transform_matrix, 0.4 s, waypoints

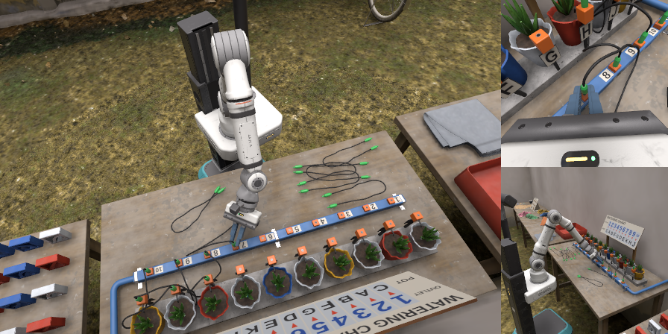R 536 -297 81, 38 -62 -68, -85 -53 0, 11. Base. Camera 802 -364 969, -45 26 -85, 56 83 -5
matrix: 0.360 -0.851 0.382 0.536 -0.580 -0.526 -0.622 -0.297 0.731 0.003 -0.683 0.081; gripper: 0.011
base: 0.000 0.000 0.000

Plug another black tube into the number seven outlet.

matrix: 0.360 -0.851 0.383 0.537 -0.580 -0.525 -0.622 -0.296 0.731 0.001 -0.683 0.065; gripper: 0.000
